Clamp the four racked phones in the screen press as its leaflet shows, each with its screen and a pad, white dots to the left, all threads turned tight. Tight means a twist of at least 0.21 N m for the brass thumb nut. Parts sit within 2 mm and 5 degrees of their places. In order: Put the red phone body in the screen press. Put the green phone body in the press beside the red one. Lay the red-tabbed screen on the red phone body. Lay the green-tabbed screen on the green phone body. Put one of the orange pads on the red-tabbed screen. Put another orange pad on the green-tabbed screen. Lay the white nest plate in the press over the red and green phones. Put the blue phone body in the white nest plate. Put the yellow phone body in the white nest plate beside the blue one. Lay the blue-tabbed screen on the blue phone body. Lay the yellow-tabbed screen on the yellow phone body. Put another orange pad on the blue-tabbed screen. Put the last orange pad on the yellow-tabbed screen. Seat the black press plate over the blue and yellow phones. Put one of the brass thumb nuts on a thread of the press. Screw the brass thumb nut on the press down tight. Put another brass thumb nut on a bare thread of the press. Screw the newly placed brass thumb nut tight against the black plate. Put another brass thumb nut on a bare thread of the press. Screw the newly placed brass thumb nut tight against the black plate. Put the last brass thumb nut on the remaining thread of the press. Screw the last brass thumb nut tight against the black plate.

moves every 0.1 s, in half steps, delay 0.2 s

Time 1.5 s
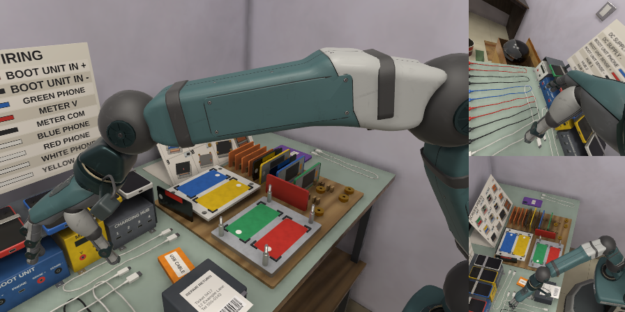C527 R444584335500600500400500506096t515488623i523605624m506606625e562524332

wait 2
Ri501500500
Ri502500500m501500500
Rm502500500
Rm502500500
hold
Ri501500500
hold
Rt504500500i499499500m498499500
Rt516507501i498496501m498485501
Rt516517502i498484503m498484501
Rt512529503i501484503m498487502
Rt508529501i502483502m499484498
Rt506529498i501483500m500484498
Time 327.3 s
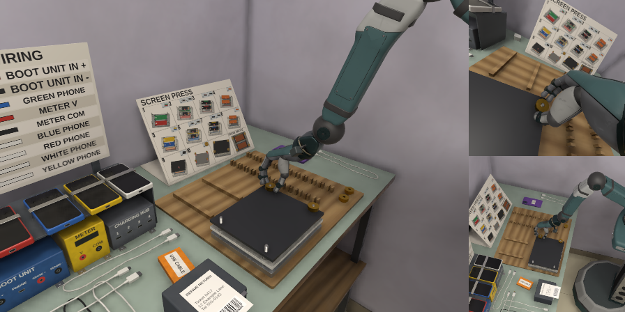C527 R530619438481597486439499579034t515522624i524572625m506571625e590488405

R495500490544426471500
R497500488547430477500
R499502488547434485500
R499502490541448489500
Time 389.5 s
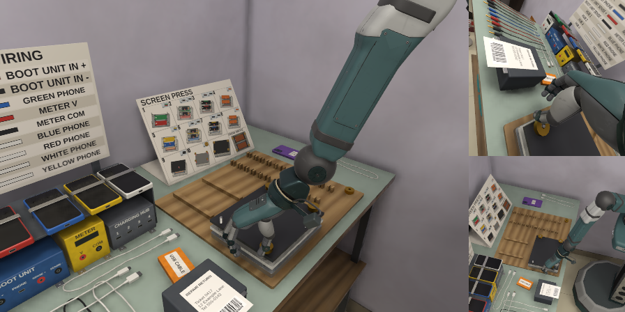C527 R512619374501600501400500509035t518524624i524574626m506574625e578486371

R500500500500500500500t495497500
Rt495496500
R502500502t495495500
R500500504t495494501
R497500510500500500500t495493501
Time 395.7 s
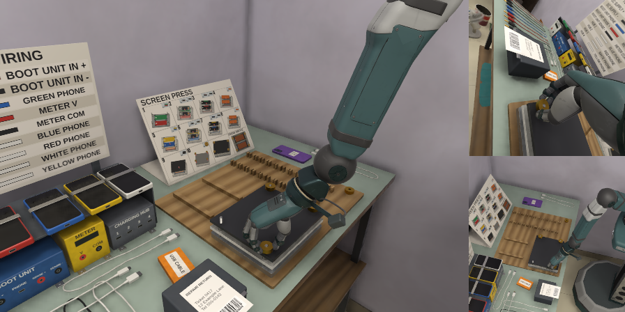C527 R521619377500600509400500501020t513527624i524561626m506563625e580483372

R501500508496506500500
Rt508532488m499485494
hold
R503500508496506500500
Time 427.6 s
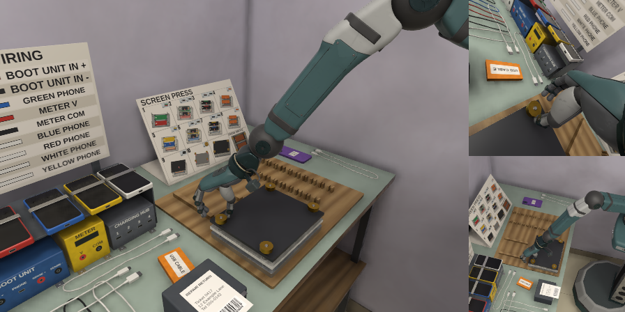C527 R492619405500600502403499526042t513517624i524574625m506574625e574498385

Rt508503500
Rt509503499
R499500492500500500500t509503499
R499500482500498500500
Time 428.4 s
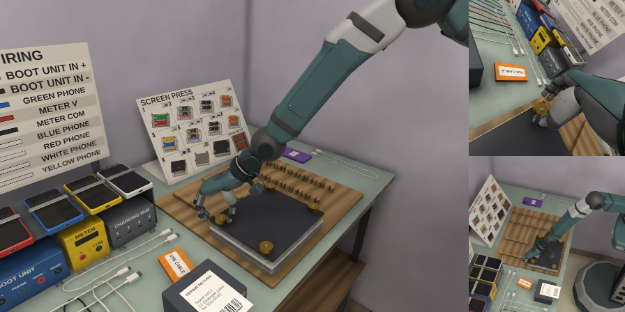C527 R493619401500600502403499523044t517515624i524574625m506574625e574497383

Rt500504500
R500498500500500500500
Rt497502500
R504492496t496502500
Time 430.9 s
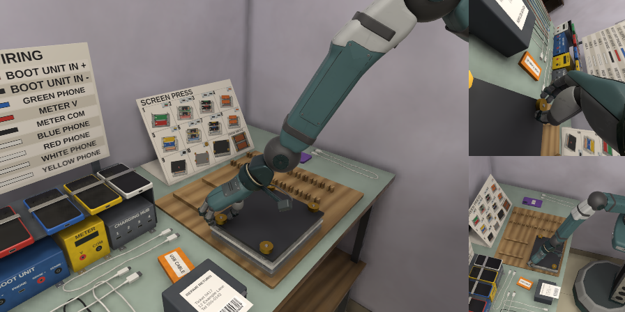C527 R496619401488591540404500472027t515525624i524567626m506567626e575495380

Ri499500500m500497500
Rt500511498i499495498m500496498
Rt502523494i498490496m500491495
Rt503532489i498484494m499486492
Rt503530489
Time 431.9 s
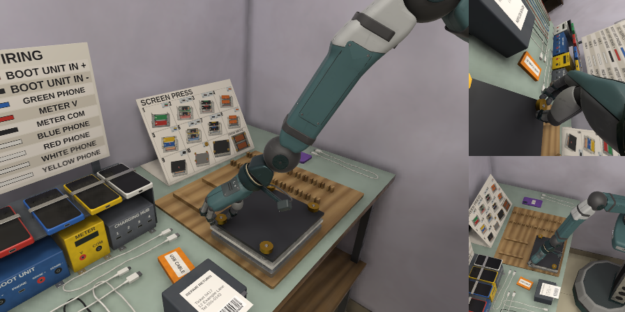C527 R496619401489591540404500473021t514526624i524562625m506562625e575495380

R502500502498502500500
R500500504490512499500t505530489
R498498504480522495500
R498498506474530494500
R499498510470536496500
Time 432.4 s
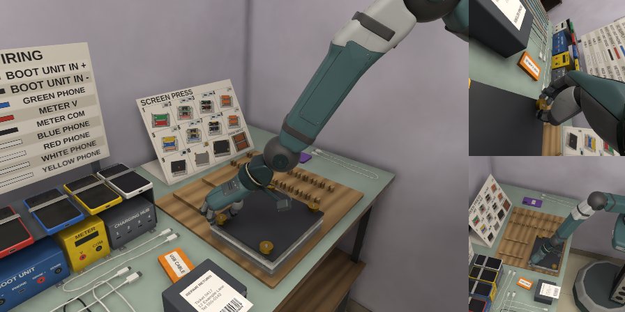C527 R496619401490592538403499476020t514526624i525562625m506562625e575495380

R499498512468542500500
R501498512468542502500
R501498512472538502500t508531488m499485493
R503498512476534504500
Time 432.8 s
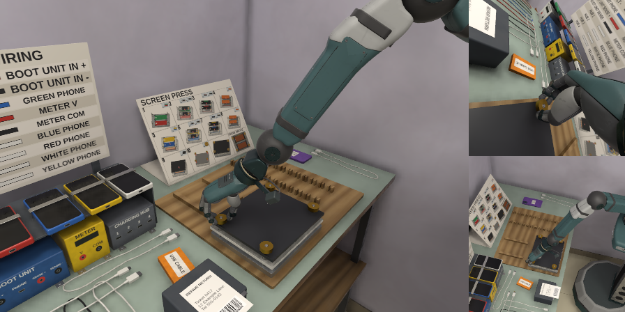C527 R495619401499598519400499500020t513526624i525560625m506562625e575495382

R503500510484522503500
hold
R501498508498504500500
Rt509529489i495484494
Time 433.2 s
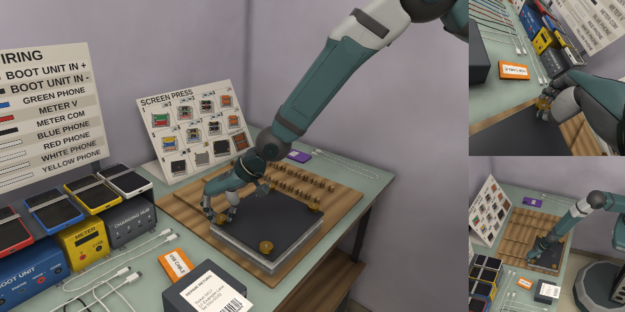C527 R496619401500600503403500523019t513528624i526560625m505563625e575495383

R500498506
hold
R501498508492512503500
R503500510484526507500
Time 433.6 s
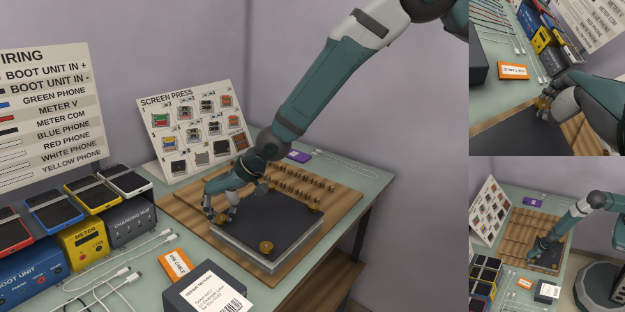C527 R496619401500600502403500524019t513528624i525561625m505562625e575495383

R505500512477536510500
R507500514473542512500
R507502514473542516500t511529489
R509502511473542518500
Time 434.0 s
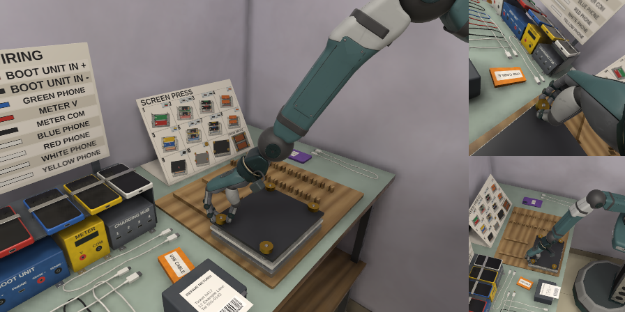C527 R496619401495599490409500541019t512528624i525561625m505562625e575495384

R509502511475538518500
R509502511477532516500i495482493
R509502509485522511500
hold
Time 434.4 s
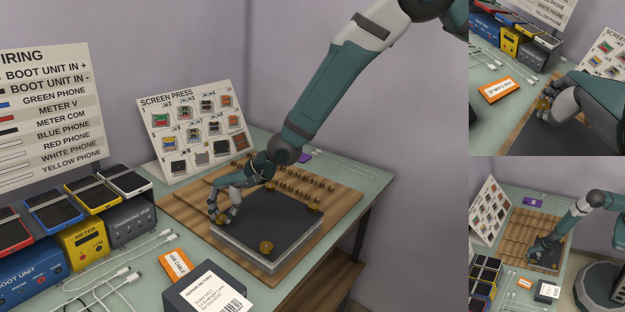C527 R496619402479595476423499564019t512528624i525562626m505562624e576495385

R504502504498504502500t512529489i497481492m500487495
hold
R502502504
Rt511525491i497483494m500489496
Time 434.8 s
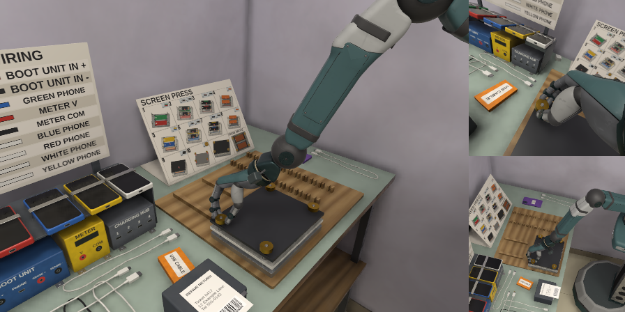C527 R496619402473592473428499569019t513528624i523563626m506561624e576495386

Rt505511498i499493498m500496499
Rt500499500i500501500m500501500
Rt500497500i500503500m499503500
Rt500496500i499505500m499505500
Rt501494500i500509499m500509501
Rt502496500i500506499m501510501
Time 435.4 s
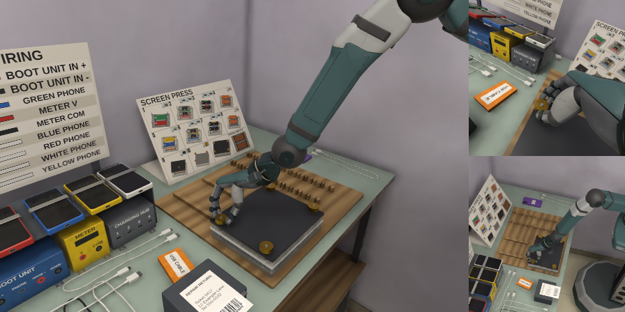C527 R496619402473592473428500569023t513526624i524565626m506562624e576496386

R500500502t502499501m501511502
Rt501501500
Ri500499500m501506501
R498502498502496498500m500505501
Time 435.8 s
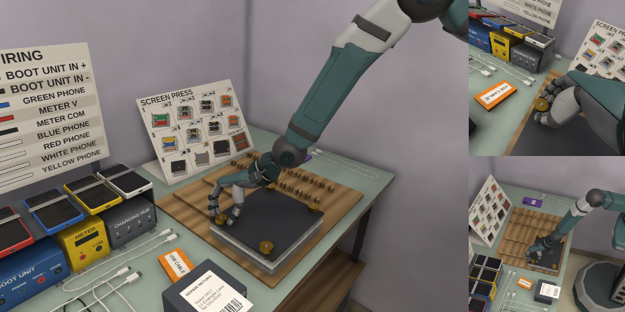C527 R497619402473592473428500570035t514521624i523572625m506570624e576495386

R496500496511484491500
R491498493521470485500m500502501
R489498491533452478500m500501501
R491498489542436475500m500497500
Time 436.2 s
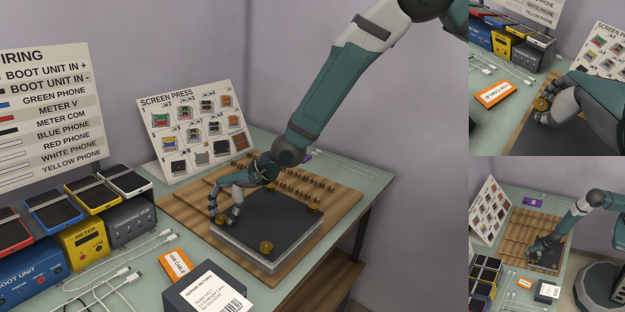C527 R497619402477594475425499566036t515522624i523571625m507575625e576495386

R493496488549428479500m500496500
R495498488553426484500
R499500490554428492500m500498499
R503502490552432498500m500499499
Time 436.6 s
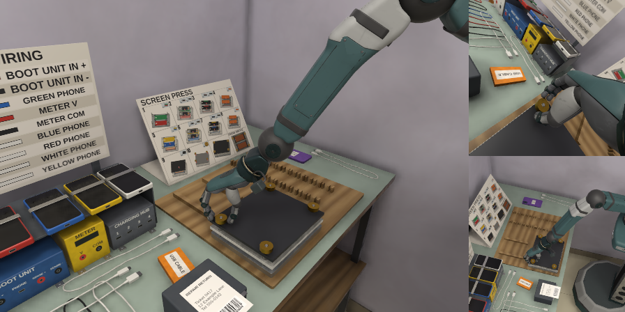C527 R496619401498600498405499530035t515522624i523571625m507574626e575495384

R503502490544446503500m500499500
R503502492534460504500
R502502496520476503500
R502500498508490501500
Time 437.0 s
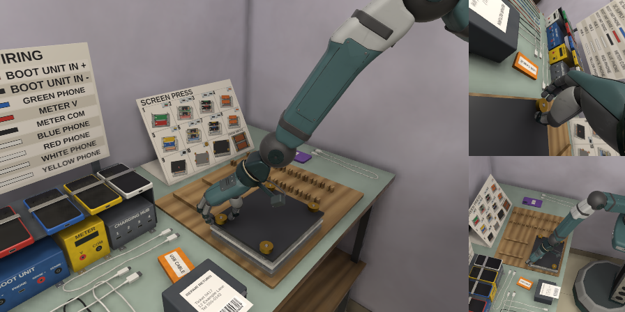C527 R496619401493594532402499483034t515522624i523571625m507572625e575495381

R500500500
hold
Rt500502500i500497500m500496500
Rt500504500i500496500m500495500
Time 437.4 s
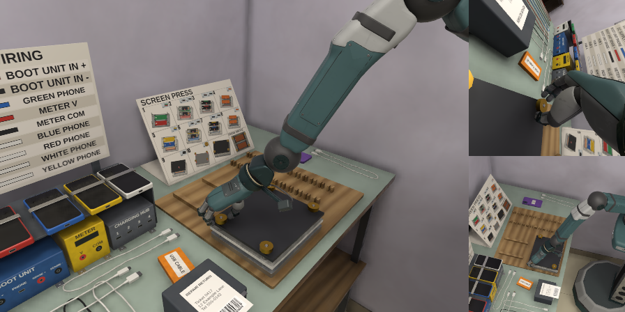C527 R496619401488591540404500472034t515522624i523571625m507571625e575495380

Ri500496500m500495500
Rt500503500i500496500m500495500
Rt500499500i500496500m500495500
Ri500496500m500498500
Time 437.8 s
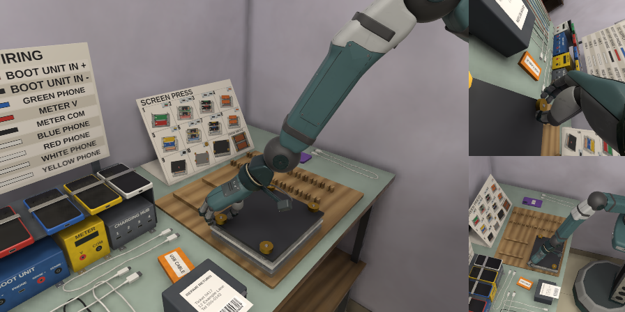C527 R496619401488591540404500472027t515525624i523567625m507566625e575495380

Rt501504500i500499500m500498499
R502500500500500500500t502516497i499494498m499493497
Rt503527492i498489496m499488495
Rt503529489i498486495m499485493
Rt503530489i498484495m500484493
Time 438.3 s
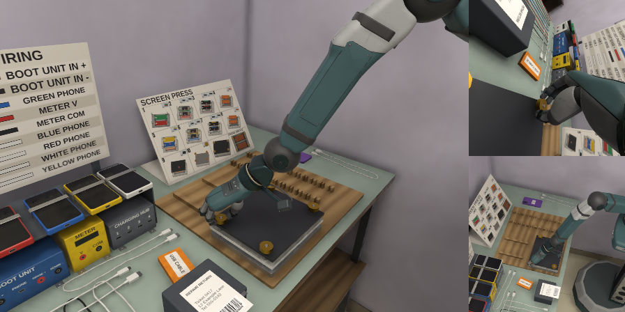C527 R496619401488591540404500472022t515527624i523565625m506564625e575495380

hold
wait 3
R500498500490510499500
R498498504480522495500
R498498506472532496500
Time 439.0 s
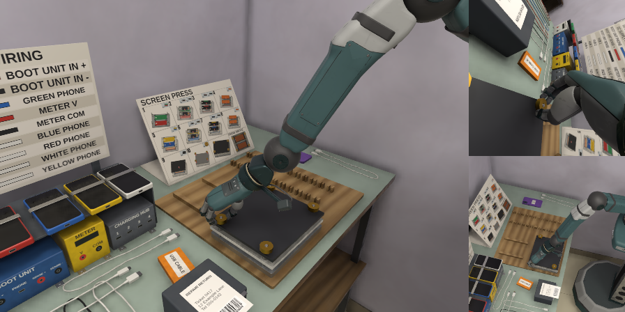C527 R496619401488591540404500473021t516528624i524564625m507563625e575495380

R499498508470538496500
R499498510468540498500
R501498510468542500500
R501498510472540504500
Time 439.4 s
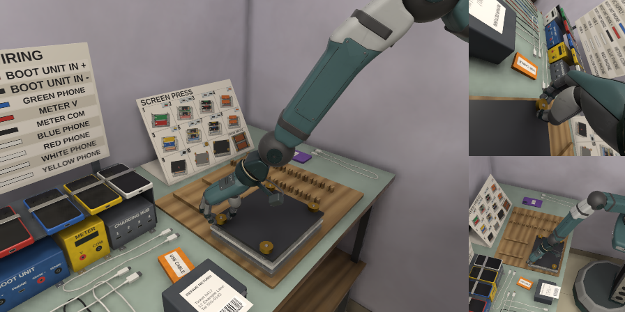C527 R496619401498597525400499493020t512528624i524563625m508562625e575495382

R503498510476534504500t510530489
R503498510486522503500
Rt513529489
R502498506
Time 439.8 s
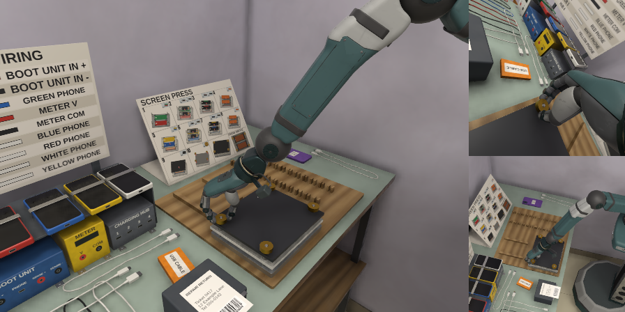C527 R496619401500600505402499520019t508528624i524562625m508563625e575495383

Rt514530488
hold
R503498508498502500500t516530488m497485493
R503498510498504500500
R503498510498504500500
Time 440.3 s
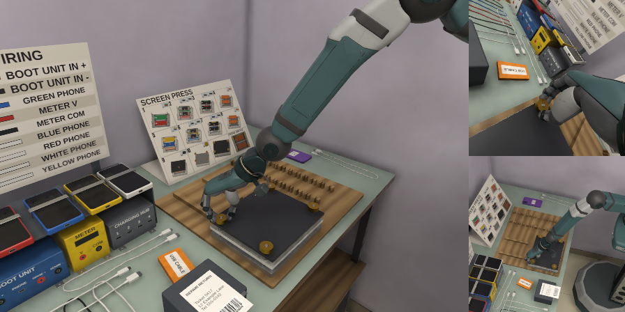C527 R496619401500600502403499524018t508529623i524562625m508563625e575495383

hold
Rt516529488i497485494m500486494
hold
Ri496483493m500489495
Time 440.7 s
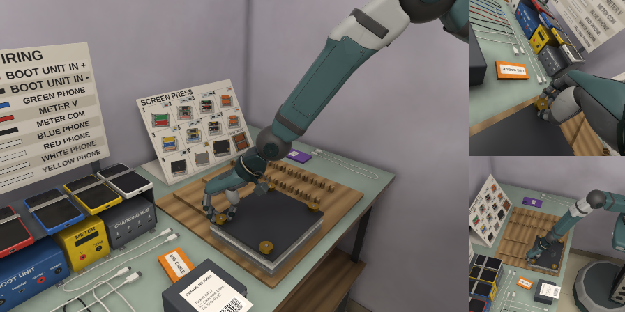C527 R496619402500600501403500525017t511530623i525563625m505560624e575495384

Rt517529488
hold
Rm500490496
Rt517529488
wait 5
Rt511518495i497489497m500494498
Rt502503500i499498500m500499500
Rt500498500i500502500m500502500
Rt501497500i500504500m500504500
Rt502494500i500508500m500510500
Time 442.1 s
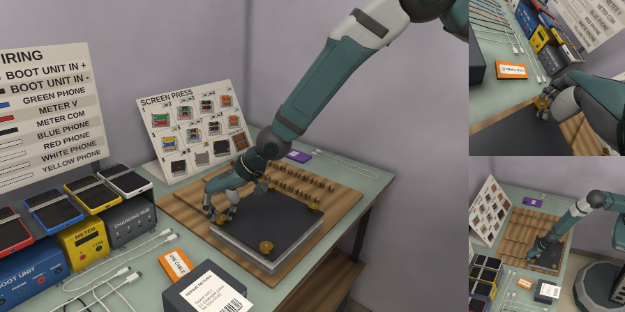C527 R496619402500600501403500525019t512528624i526564626m505560625e575495384

Rt503494500i499507500m501511500
Ri499503500
Rt501499500i499500500m501503501
Rt501501500i499499500
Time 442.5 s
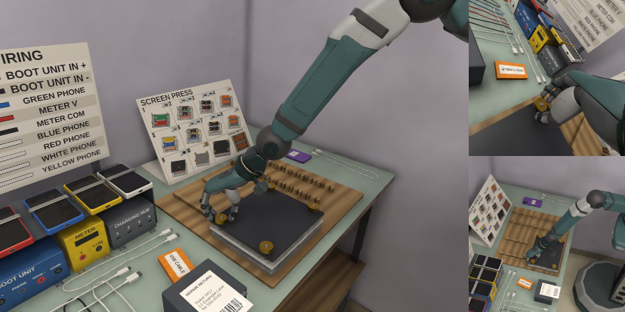C527 R496619402500600501403500526034t514522624i525572625m506570625e575495384

hold
R500500496506490500500
R497500490518474497500
R499500486530456496500
R501502486542444499500
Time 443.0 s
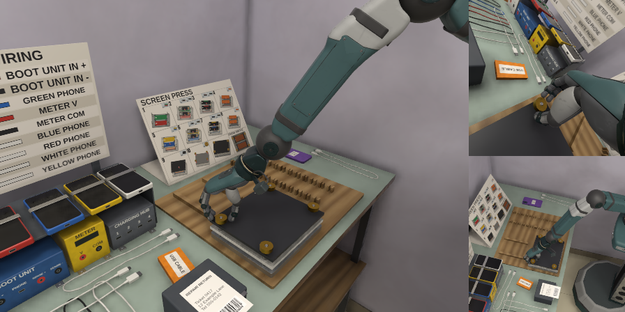C527 R496619402500600503403499524035t515522624i524571625m506572626e575495384

R503502488546442503500
R503502492540452503500
R502502494528466504500
R502502496514484503500
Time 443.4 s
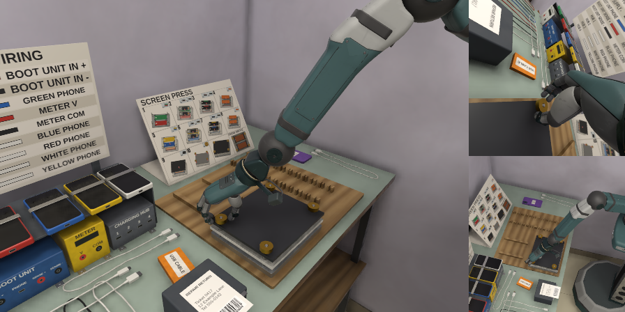C527 R496619401495596529401499487034t515522624i524571625m506572626e575495381

hold
R500500500500500500500
hold
Rt500504501i500495500m500495500
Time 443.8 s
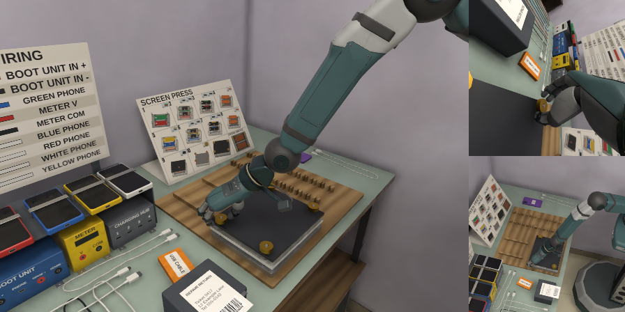C527 R496619401488591540404499473034t515522624i524571625m506572626e575495380

R500498500
Rt500504500i500494500m500494500
Ri500494500m500494500
Rt500501500i500494500m500494500
Rt500504499i500498499m500498499
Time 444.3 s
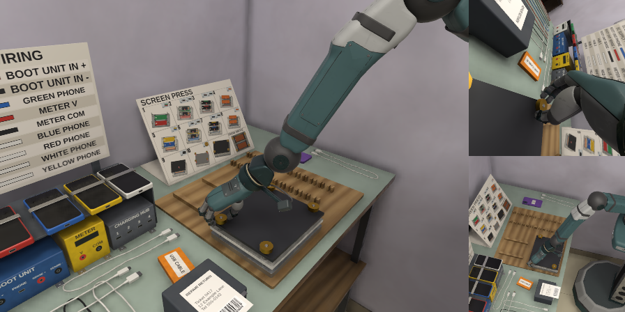C527 R496619401488591540404500473027t515525625i524566626m506567626e575495380

Rt501517496i499493498m500494497
Rt502528491i498488496m500489495
Rt503532488i497485495m499486494
Rm499486493
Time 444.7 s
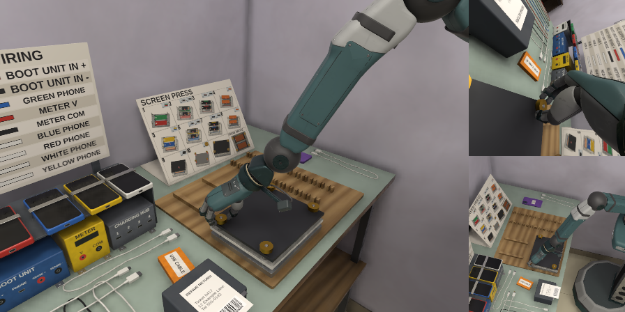C527 R496619400488591540404499473023t515526625i524564626m506564625e575495380

R500500500t503532488i497483494m499485493
hold
R500498502496504498500m500486494
R498498504486516497500
R496498506476528496500
R497496508470536496500
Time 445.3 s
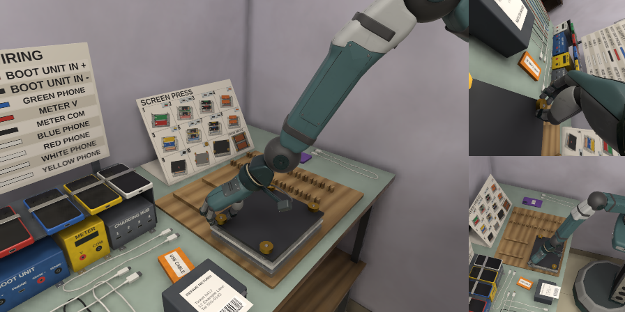C527 R496619401489591539404500474020t515528624i524564626m506563625e575495380

R499496510468540496500t505530488i497485494m499487494
R499498510468542500500
R501498512470540502500t508532487i497485494m499486494
R501496512474536504500t510532488
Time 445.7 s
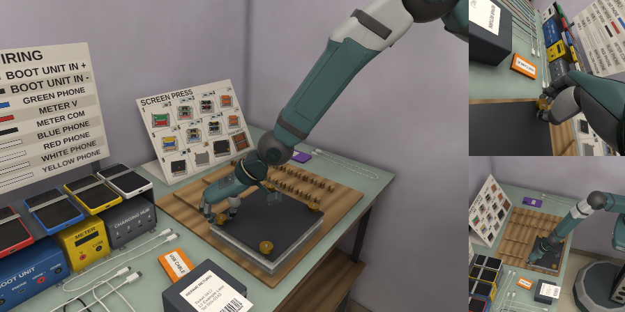C527 R496619401499598522400500497020t512528624i524562625m506562625e575495382

R501498510480528503500t512531488
hold
hold
R502498506500502500500t515531488
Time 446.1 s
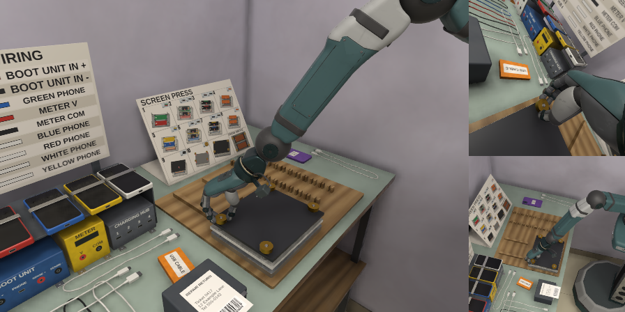C527 R496619401500600503402500522018t508528624i524561625m506562625e575496383

hold
hold
R503498508498504500500t516532487
R503498510
R503498510498504500500
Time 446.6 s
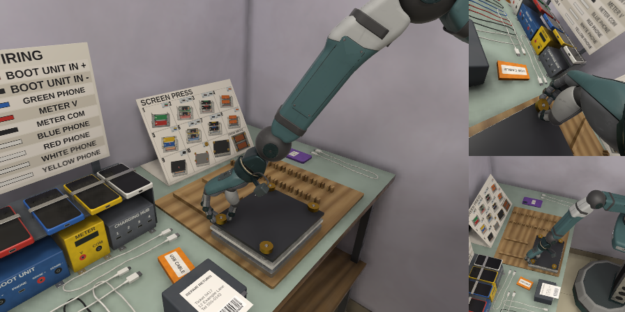C527 R496619401500600502403500524018t509529624i524562625m506562625e575495383

hold
Rt516532487i496484494
hold
Rt519531487i496483494m500488495
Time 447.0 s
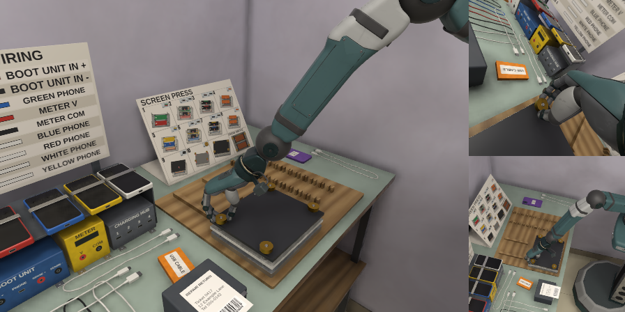C527 R496619402500600501403500525018t511529624i525563625m505561624e575495384

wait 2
Ri497481493m500491496
hold
Rt516532486i496481493
Rm500493497
R500498502
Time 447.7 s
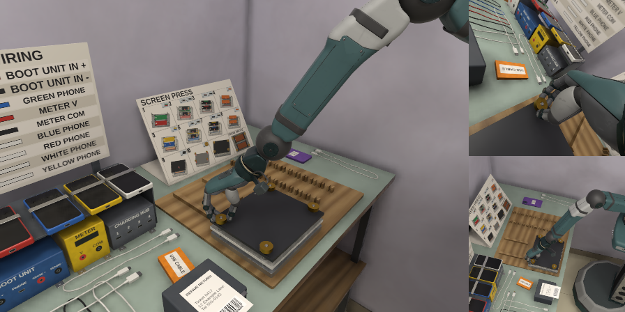C527 R496619402500600501403500525017t514529624i526563625m506559624e575495384

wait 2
Rt511520493i497488496m500496498
Rt502503500i499498500m500499500
Rt500498500i500502500m500502500
Rt501497500i500504500m500504500
Rt502494500i500508500m500509500
Rt503490500i499510500m500515501
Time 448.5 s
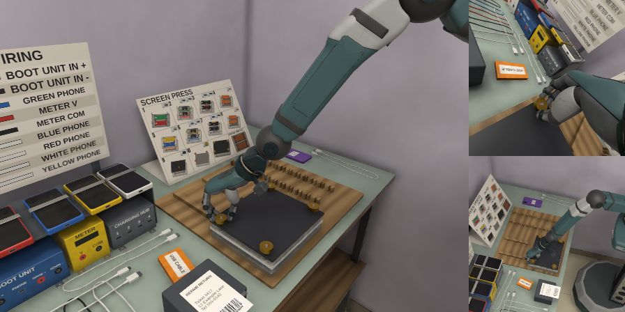C527 R496619402500600501403500526022t512526624i525565626m506560624e575495384

Ri499507500m501511501
Rt501497500i499502499m501505500
Rt500501500
hold
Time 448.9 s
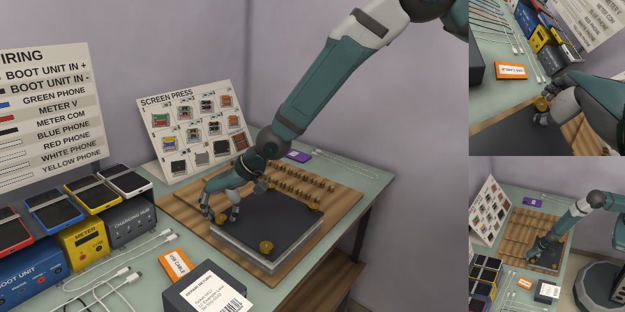C527 R496619402500600501403500526042t515517624i525575626m506574625e575495384

hold
R500498500
R502488500
R502466500
R516448501500502496500
R546444505495504486500
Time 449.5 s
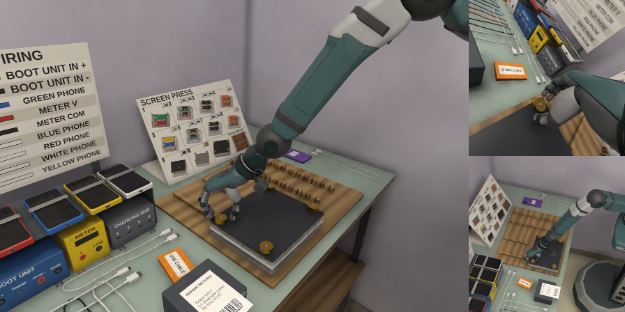C527 R496617402500600501403500526040t515519624i524574625m507574625e576495384

R577448505492506476500
R591452506490506473500
R595454506490508471500
R595456508490508471500
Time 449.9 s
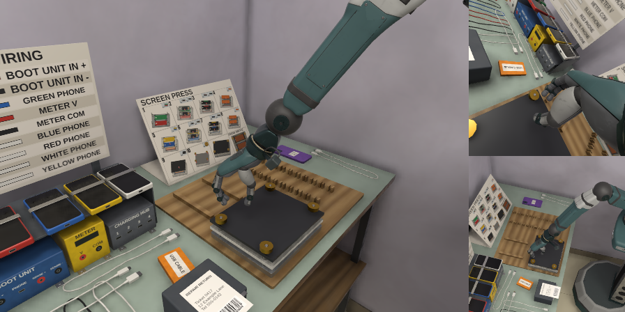C527 R507606403511599497405511529040t515519624i524574625m507574625e582484383

R591458506490508473500
R579464505490508475500
R561474506493506480500
R532488504
